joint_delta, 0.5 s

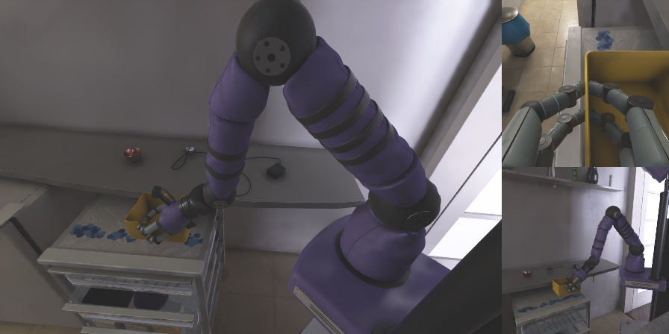R joints -50 41 -15 129 164 44 -74, 491 361 772, 56 56 -61, 71 -71 0, 0, tips 18 -4 146, 18 8 145, -18 7 146, -18 -5 146. Torso joints 436. Camera 18 445 1281, 59 -56 -58, -66 -75 5

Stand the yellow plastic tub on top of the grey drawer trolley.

R417622406474491592591501t500529480i500461471m500458466r500540470
